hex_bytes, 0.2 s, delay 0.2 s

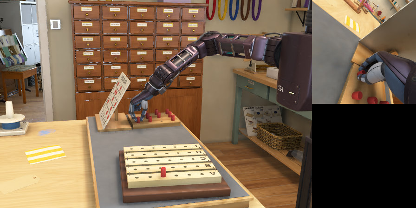R -63 407 1250, 0 100 1, -100 0 -2, 8, tips 12 29 105, 20 50 106, 5 50 106, -8 34 55, -18 33 50. Base. Camera 480, 0 27 96, 100 -2 0

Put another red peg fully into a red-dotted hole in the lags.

8217ED7288038017E4FFF80080080080080080080080080080080080080C8007F3800800800
